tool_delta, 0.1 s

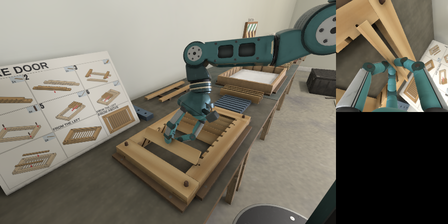R 5 297 377, -56 78 -27, -81 -47 35, 2, tips 0 -7 151, 12 7 151, -6 3 152. Base. Camera 357, -1 48 88, 100 2 0

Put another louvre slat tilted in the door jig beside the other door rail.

R496500501501497501501t500513492i482490489m519489486 B500500500
